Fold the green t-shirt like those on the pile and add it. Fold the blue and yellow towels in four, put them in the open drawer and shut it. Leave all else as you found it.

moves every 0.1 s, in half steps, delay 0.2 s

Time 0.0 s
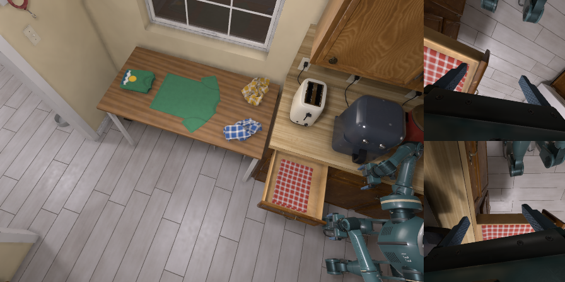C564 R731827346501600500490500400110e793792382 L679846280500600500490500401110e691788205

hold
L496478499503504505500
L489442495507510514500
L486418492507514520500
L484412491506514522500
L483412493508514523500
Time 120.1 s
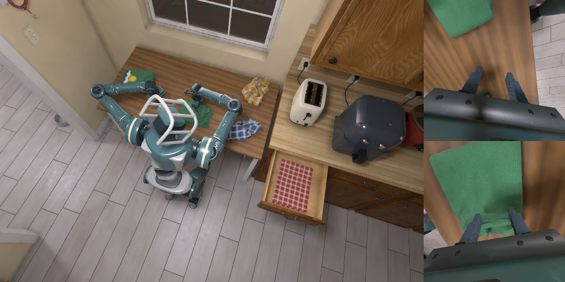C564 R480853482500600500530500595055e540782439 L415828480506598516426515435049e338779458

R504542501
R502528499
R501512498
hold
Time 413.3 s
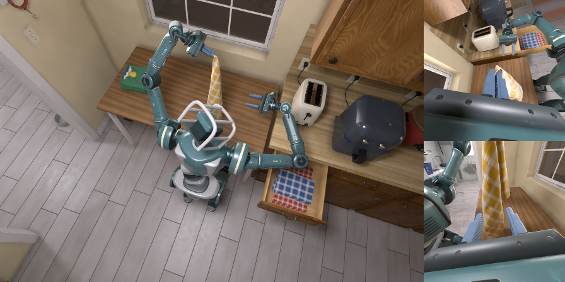C564 R558775448409521536533483593048e626792361 L509711469579561492461539417002e425738452

L501500498473482509500
L499498498473480509500
L499498498473478507500
L501500498476480504500
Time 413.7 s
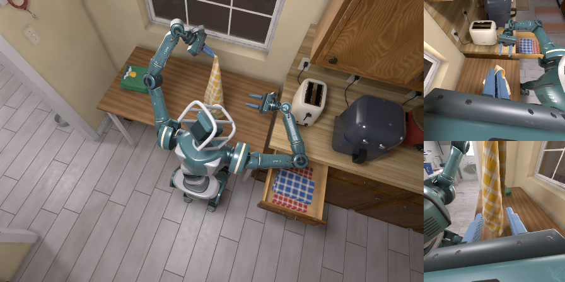C564 R558775448409521536533483593048e626792361 L508711469575565490472519406002e428736450

L500500500485488502500
hold
L500500500
hold
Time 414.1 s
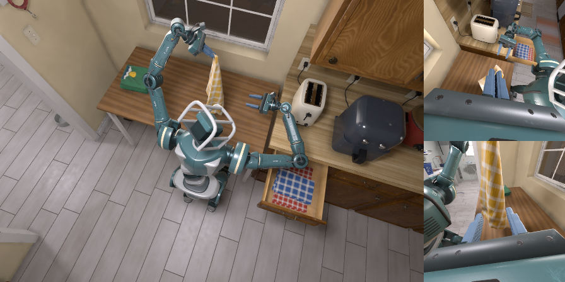C564 R558775448409521536533483593048e626792361 L508711469575565490479510403002e428735450

hold
L500500500491492502500
L500500500479482503500
L500500500474478503500
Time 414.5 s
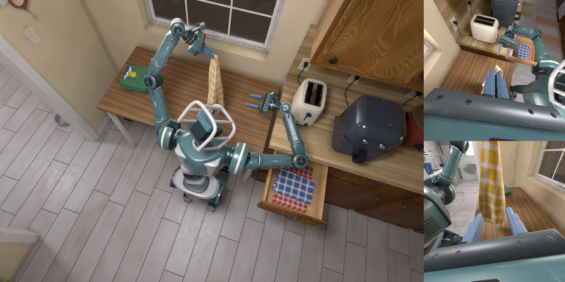C564 R558775448409521536533483593048e626792361 L508711469575565490481507402002e428735449

L500500500474478503500
L500498500474478503500
L500498500472476503500
L500500500472476503500
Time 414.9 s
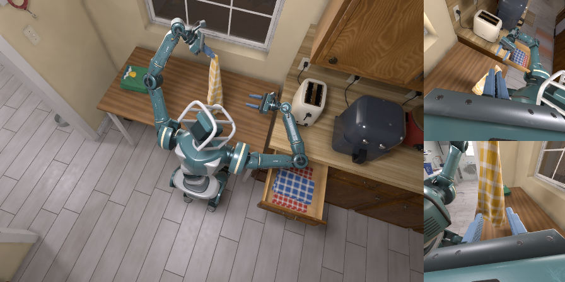C564 R558775448409521536533483593048e626792361 L508711469575565490497488401002e428735449

L500502500474476503500e492494492
L500500500475478502500
L500498500475478502500
L500500500474478503500
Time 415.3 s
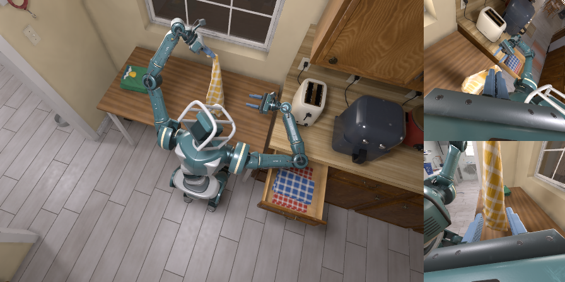C564 R558775448409521536533483593048e626792361 L508711469575565490515469406002e427734448

L501500498472478503500
L500500500472478503500
L499500502474478503500
L500500500474478503500
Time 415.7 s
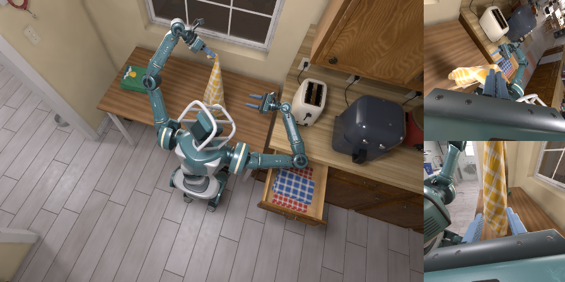C564 R558775448409521536533483593048e626792361 L508711469575565490531452418002e427734447

L501500498474478503500
L500500500474478503500
L500500500474478503500
L500498500476478504500
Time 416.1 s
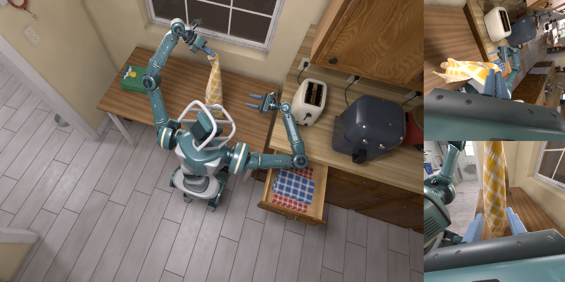C564 R558775448409521536533483593048e626792361 L508711469575565490546437437002e427733446

L500498500477478502500
L500500500475478502500
L498500499474480503500
L500500500474480503500
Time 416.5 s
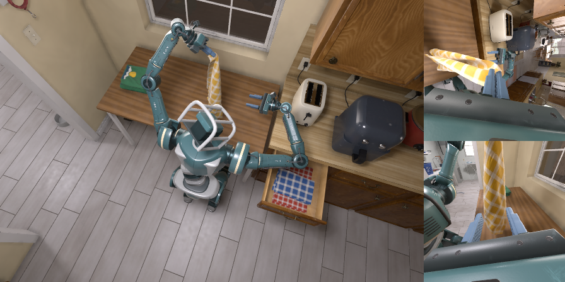C564 R558775448409521536533483593048e626792361 L508711469575565491555430455002e426732445

L502500501474478503500
L500500500474478503500e497494489
L498500499476478504500
L500500500477478502500
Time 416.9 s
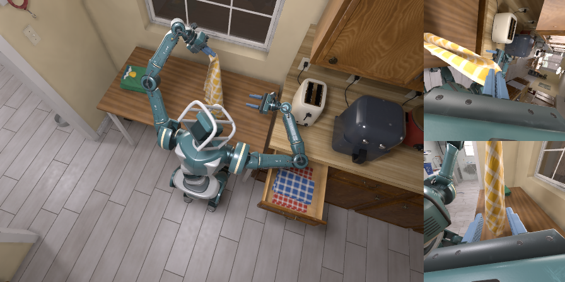C564 R558775448409521536533483593048e626792361 L508711469575565490562425479002e426731444

L500500500475480502500
L500500500483486502500
hold
hold
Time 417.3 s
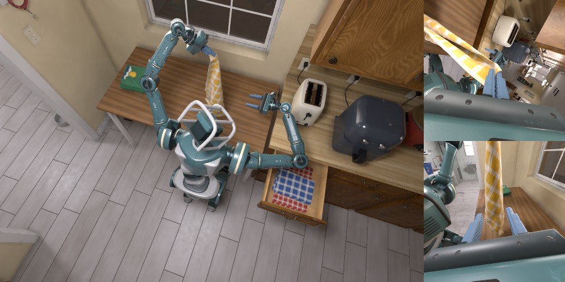C564 R558775448409521536533483593048e626792361 L508711469575565490565424500002e426731443

hold
hold
hold
hold
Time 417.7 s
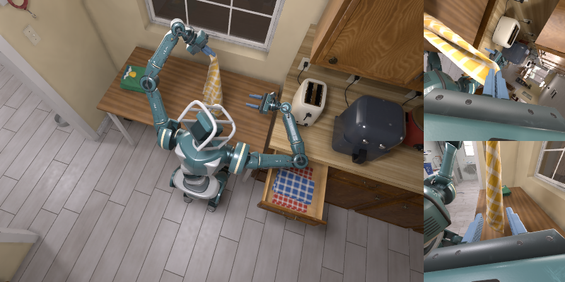C564 R558775448409521536533483593048e626792361 L508711469575565490565424500002e426731443

hold
hold
hold
hold
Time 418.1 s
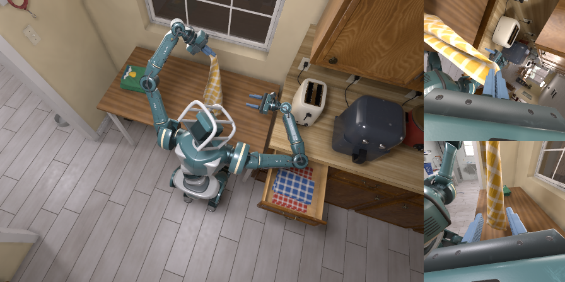C564 R558775448409521536533483593048e626792361 L508711469575565490565424500002e426731443

hold
hold
hold
hold
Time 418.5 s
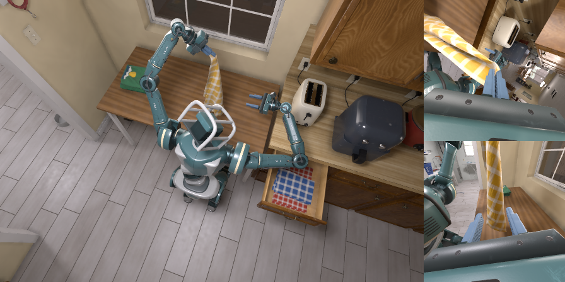C564 R558775448409521536533483593048e626792361 L508711469575565490565424500002e426731443

hold
hold
hold
hold
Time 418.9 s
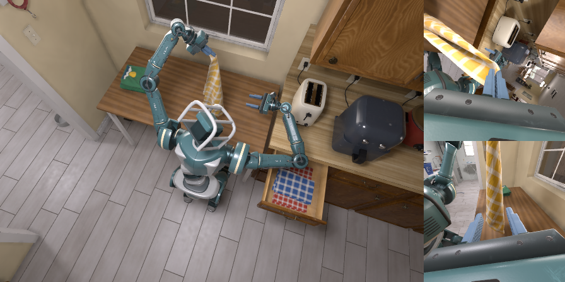C564 R558775448409521536533483593048e626792361 L508711469575565490565424500002e426731443

hold
hold
hold
hold
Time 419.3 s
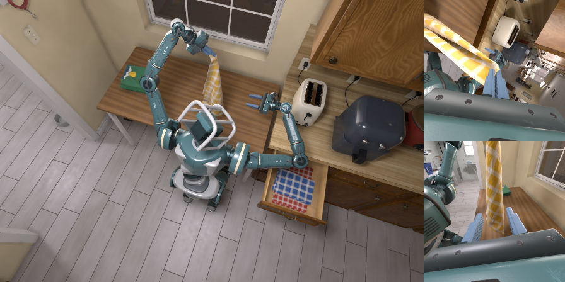C564 R558775448409521536533483593048e626792361 L508711469575565490565424500002e426731443

hold
hold
hold
hold
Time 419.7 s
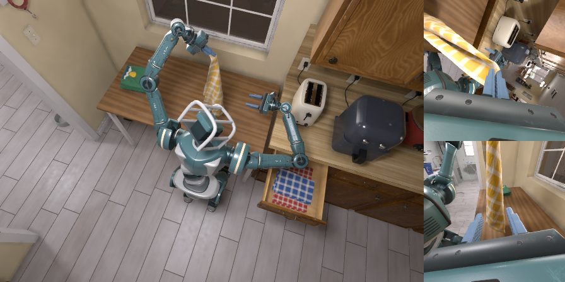C564 R558775448409521536533483593048e626792361 L508711469575565490565424500002e426731443

hold
hold
hold
hold
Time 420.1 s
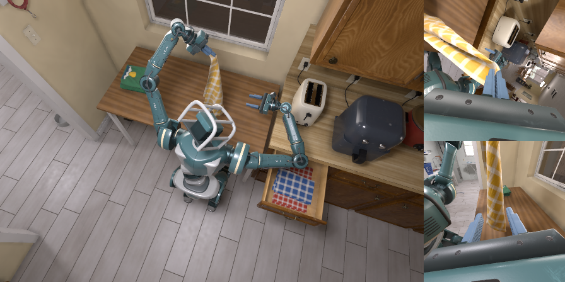C564 R558775448409521536533483593048e626792361 L508711469575565490565424500002e426731443

hold
hold
hold
hold
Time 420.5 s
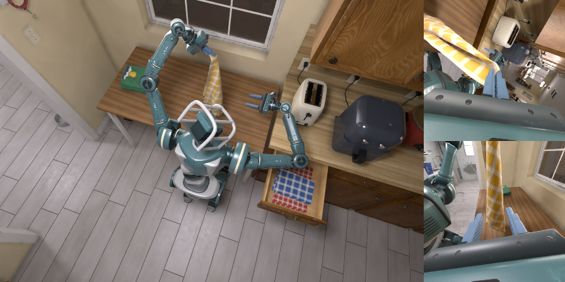C564 R558775448409521536533483593048e626792361 L508711469575565490565424500002e426731443

hold
hold
hold
hold
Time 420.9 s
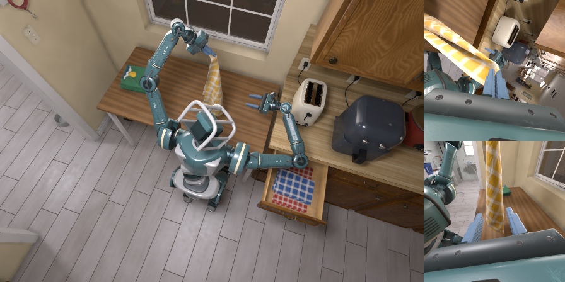C564 R558775448409521536533483593048e626792361 L508711469575565490565424500002e426731443

hold
hold
hold
hold
R500502500e499494496
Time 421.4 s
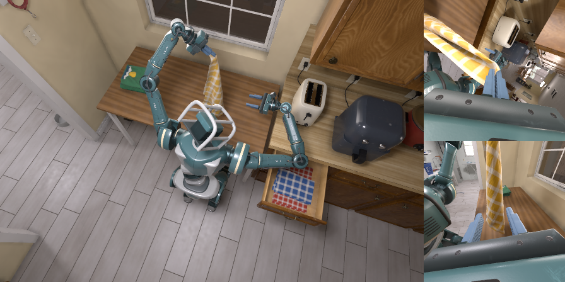C564 R558775448409521536533483593048e626792361 L508711469575565490565424500002e426731443

Re500490494 Le492494500
Re500488494 Le485490502
Re500484494 Le481488503
R500502500e500482492 L500502500e478486505
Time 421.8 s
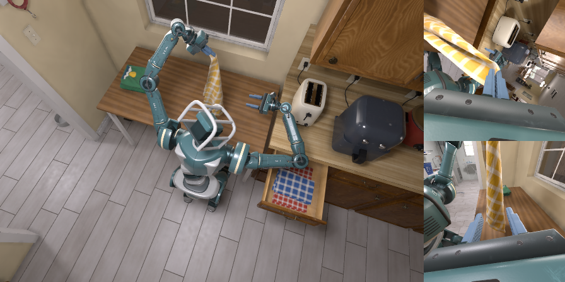C564 R558775448409521536533483593048e626790360 L508711469575565490565424500002e424730443

Re500478492 Le474482505
Re501474490 Le472480505
Re501470490 Le472476505
Re500468492 Le472476505
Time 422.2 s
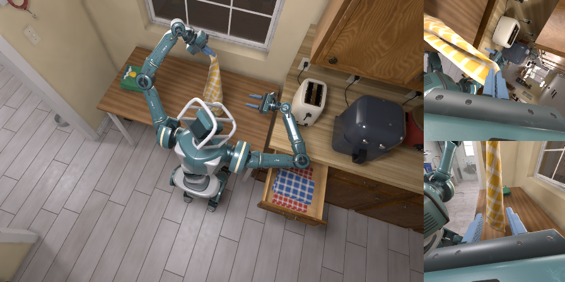C564 R558775448409521536533483593048e626786359 L508711469575565490565424500002e419726444

Re500468492 L500502500e472476505
Re500468492 Le474476505
Re500466494 Le476476506
Re500466494 Le478474505
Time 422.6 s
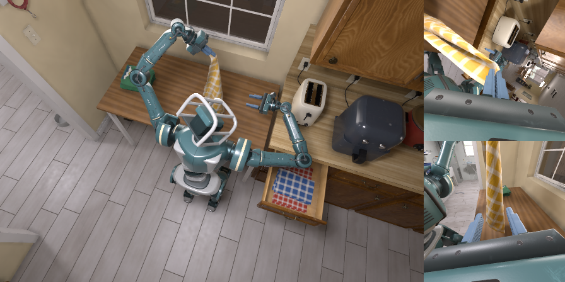C564 R558775448409520536533483593048e626779357 L508711469575565490565424500002e413721445

Re499468496 L500500500e480474505
Re499466496 Le480474505
Re499464496 Le482474506
Re501466498 Le482474504
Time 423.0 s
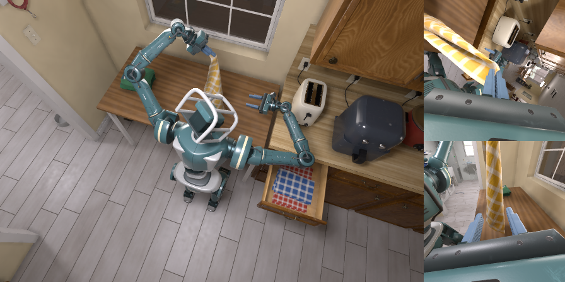C564 R558775448409520536533483593048e626771355 L508711469575565490565424500002e409715446

Re500468500 L500500500e484474504
Re500468500 L500498500e484476504
R500500500e500474500 Le489480503
Re500482500 Le491484502
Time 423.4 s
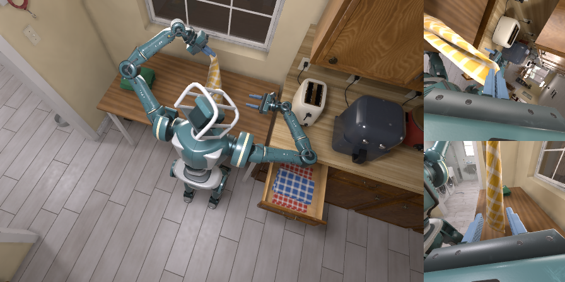C564 R558775448409520536533483593048e626764355 L508711469575565490565424500002e405710447

hold
Re499490502 Le498492501
hold
L500498500
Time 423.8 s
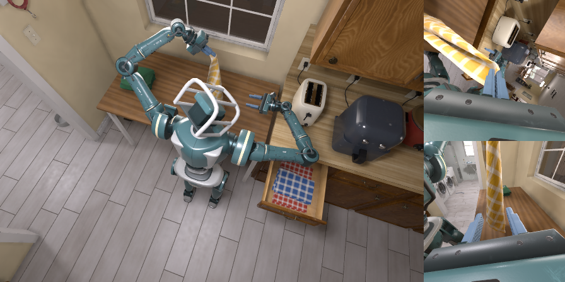C564 R558775448409520536533483593048e626761355 L508711469575565490565424500002e403708447

hold
hold
hold
L501498498499502510500
L501498498501504521500
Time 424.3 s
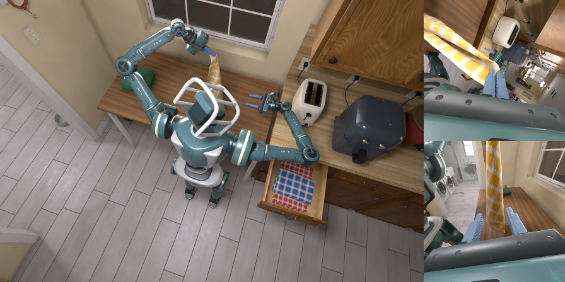C564 R558775448409520536533483593048e626761355 L508711469575565490565424500002e403707447

L502498499502504523500
L501498498502504523500
L499498498502504525500
L499498498502504525500
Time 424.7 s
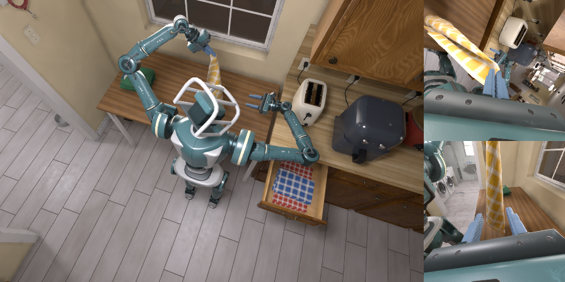C564 R558775448409520536533483593048e626761355 L509711468565575489575434498002e411702447

L501498498502504523500
L501498498502506523500
L500498500502506525500
L500496500502504525500
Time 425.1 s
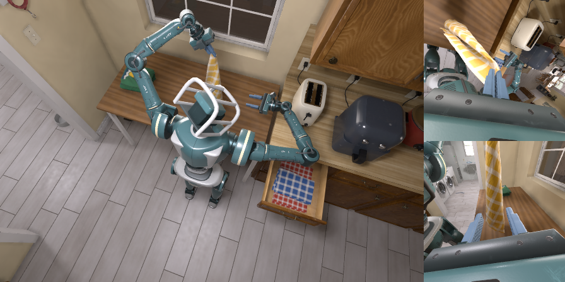C564 R558775448409520536533483593048e626761355 L508711468551585488585448494002e420698446

L501496498502504523500
L499496498502504523500
L498498499502504523500
L498498499502506525500
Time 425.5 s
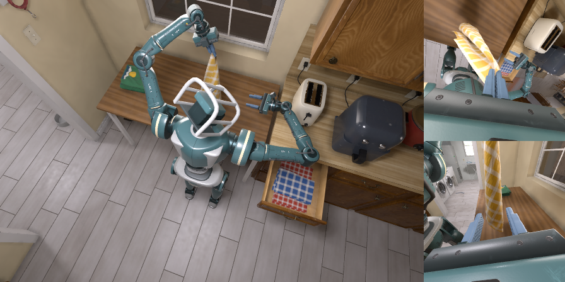C564 R558775448409520536533483593048e626761355 L508710468534593488593465490002e431694446

L500496500502506525500
L501496498502504523500
L499496498501504519500e543490487
L499498498499504518500e541484472
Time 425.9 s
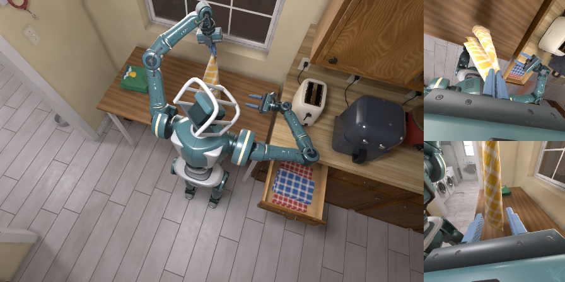C564 R558775448409520536533483593048e626761355 L508709467516598488597482486002e441693444

L500498500500504516500e549474447
L500496500502502509500e534476449
L500496500503500503500
hold
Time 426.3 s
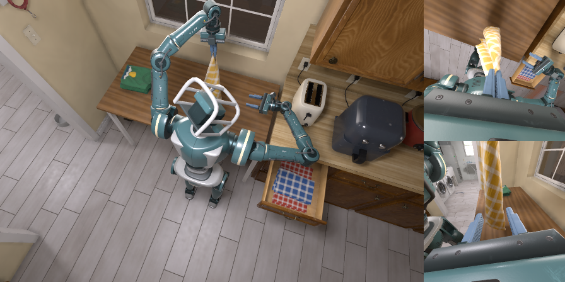C564 R558775448409520536533483593048e626761355 L508709467504599488599494484002e450688436

hold
L500500500
hold
hold
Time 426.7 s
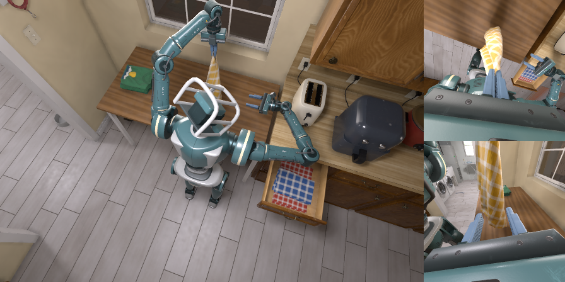C564 R558775448409520536533483593048e626761355 L508709468503599489599495484002e450688435

hold
hold
hold
hold
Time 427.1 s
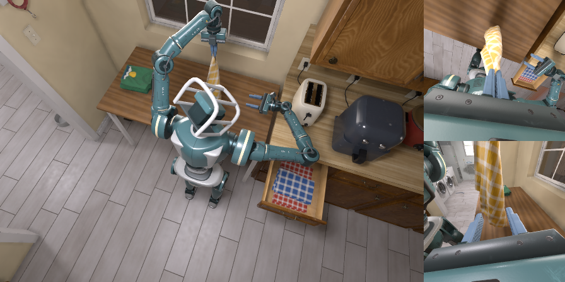C564 R558775448409520536533483593048e626761355 L508708467503599489599495484002e450688435

hold
hold
hold
hold
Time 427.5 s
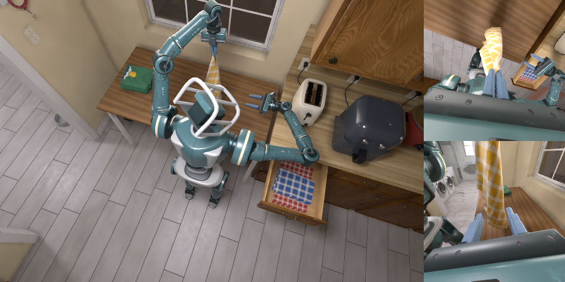C564 R558775448409520536533483593048e626761355 L508708467503599489599495484002e450688435

hold
hold
hold
hold
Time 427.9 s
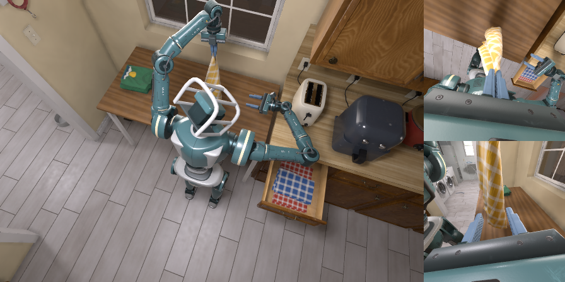C564 R558775448409520536533483593048e626761355 L508708467503599489599495484002e450688435

hold
hold
hold
hold
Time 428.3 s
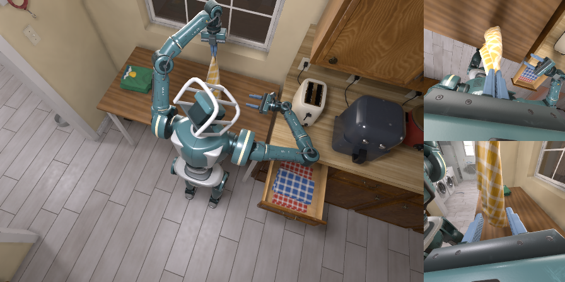C564 R558775448409520536533483593048e626761355 L508708467503599489599495484002e450688435

hold
hold
hold
hold
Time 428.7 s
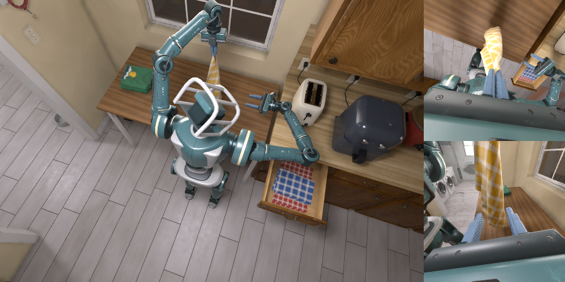C564 R558775448409520536533483593048e626761355 L508708467503599489599495484002e450688435

hold
hold
hold
hold
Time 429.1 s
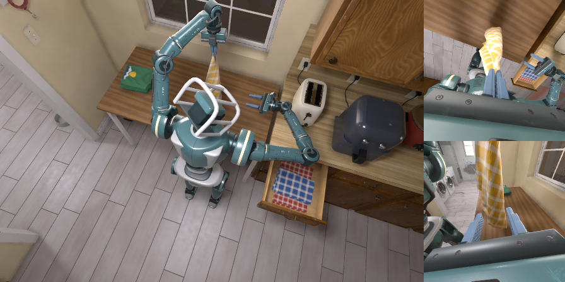C564 R558775448409520536533483593048e626761355 L508708467503599489599495484002e450688435

hold
hold
hold
hold
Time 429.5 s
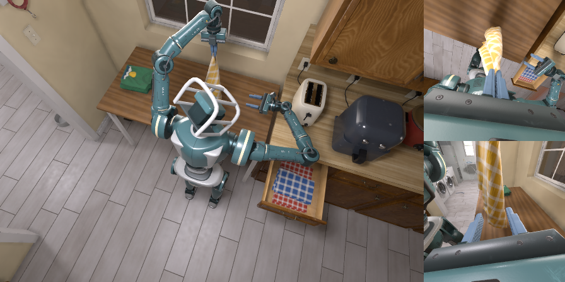C564 R558775448409520536533483593048e626761355 L508708467503599489599495484002e450688435

hold
hold
hold
hold
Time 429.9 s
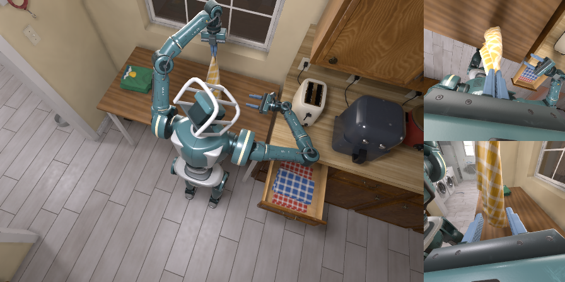C564 R558775448409520536533483593048e626761355 L508708467503599489599495484002e450688435

hold
hold
hold
hold
hold
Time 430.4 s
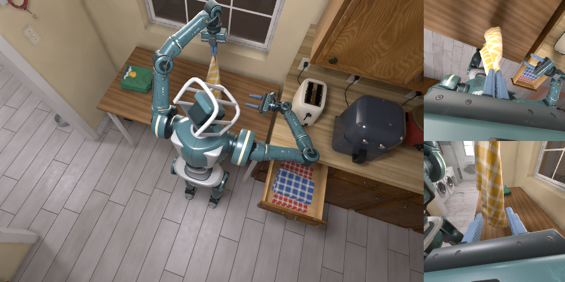C564 R558775448409520536533483593048e626761355 L508708467503599489599495484002e450688435

hold
hold
hold
hold
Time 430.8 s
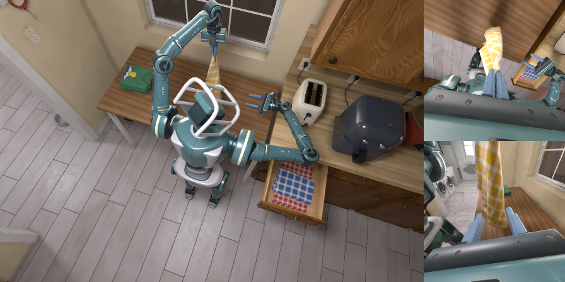C564 R558775448409520536533483593048e626761355 L508708467503599489599495484002e450688435

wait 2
L500500500499486502500
L500500500501472502500e495502505
L502500501501466502500
L499500502501464502500e492504508
L501500502501464502500
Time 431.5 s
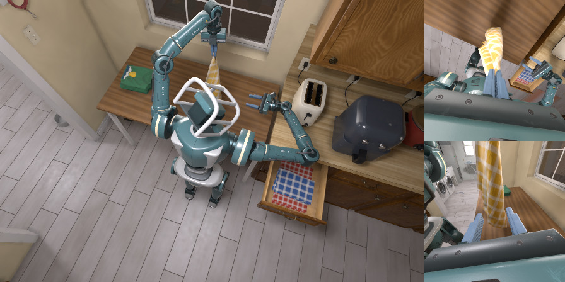C564 R558775448409520536533483593048e626761355 L508708467504599490600496497002e449688436

L501500502501466502500e492504506
L502500501501466502500
L500500500501466502500
L500500500501464502500e497498497
